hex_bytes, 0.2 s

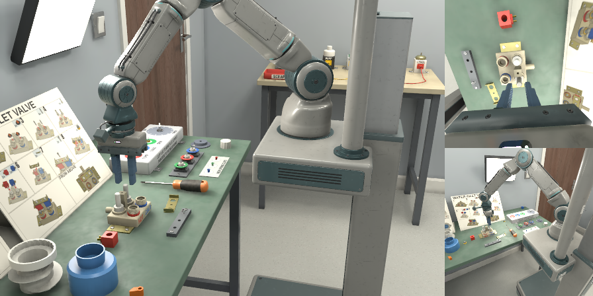R -244 506 1091, 1 100 0, -97 1 24, 27. Base. Camera 603, 0 36 93, 100 0 0

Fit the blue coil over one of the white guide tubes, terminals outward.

73887C6F17FA8208D3C1C800800800
